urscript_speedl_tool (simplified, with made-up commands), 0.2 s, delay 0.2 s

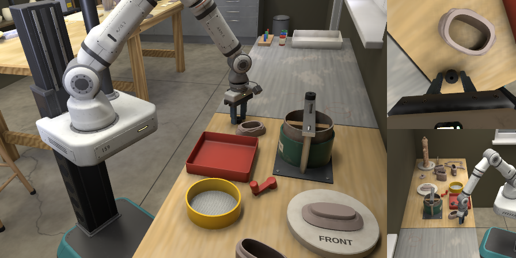R 137 578 1038, 0 100 0, -73 0 -69, 44. Base. Camera 594, -3 51 86, 100 6 0

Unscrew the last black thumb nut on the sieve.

speedl(in_tool([0.001, -0.001, -0.050, 0.00, 0.00, 0.00]), a=5)
rq_move(154)
set_base([0.000, 0.000, 0.00])
